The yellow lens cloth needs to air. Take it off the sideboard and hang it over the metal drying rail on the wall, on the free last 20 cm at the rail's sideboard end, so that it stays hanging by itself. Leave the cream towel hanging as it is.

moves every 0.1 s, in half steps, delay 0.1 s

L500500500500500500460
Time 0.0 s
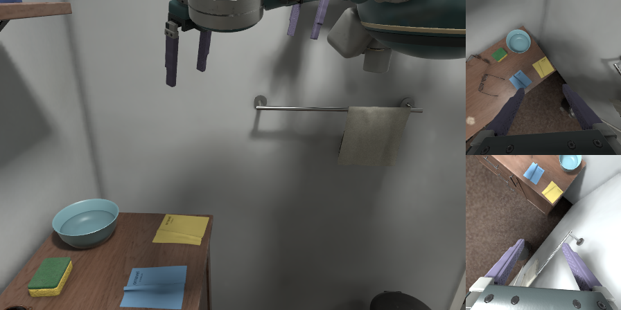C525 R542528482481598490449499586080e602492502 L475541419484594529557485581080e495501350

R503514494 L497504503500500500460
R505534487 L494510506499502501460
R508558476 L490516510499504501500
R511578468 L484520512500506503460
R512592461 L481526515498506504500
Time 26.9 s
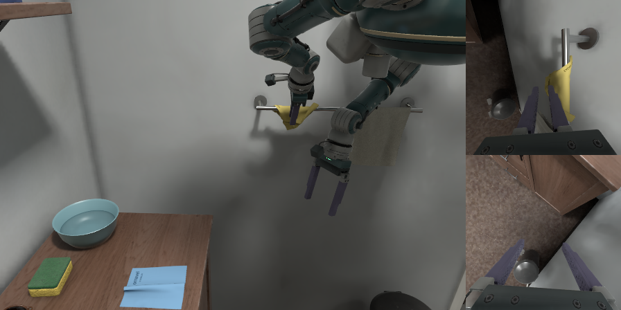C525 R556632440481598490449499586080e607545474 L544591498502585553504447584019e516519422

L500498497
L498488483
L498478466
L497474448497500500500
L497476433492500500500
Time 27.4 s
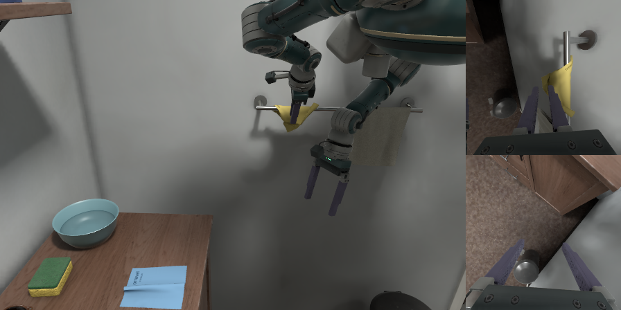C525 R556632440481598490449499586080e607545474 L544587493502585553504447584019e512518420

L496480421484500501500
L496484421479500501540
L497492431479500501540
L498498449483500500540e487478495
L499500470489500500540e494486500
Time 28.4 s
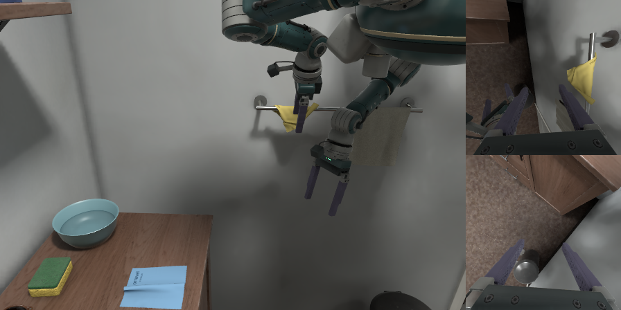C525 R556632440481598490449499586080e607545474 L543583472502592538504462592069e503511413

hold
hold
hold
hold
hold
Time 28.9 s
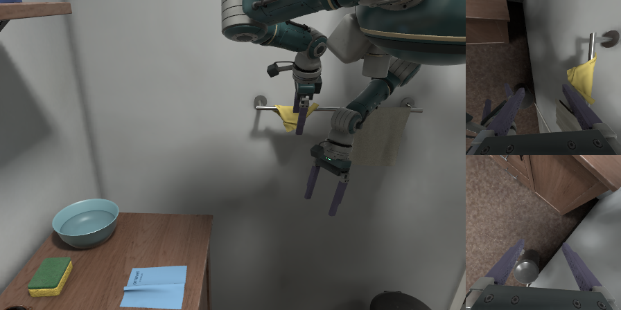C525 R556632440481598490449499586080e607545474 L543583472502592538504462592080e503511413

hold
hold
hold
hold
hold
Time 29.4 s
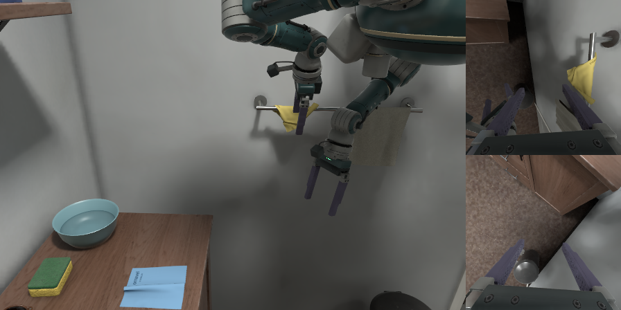C525 R556632440481598490449499586080e607545474 L543583472502592538504462592080e503511413

done
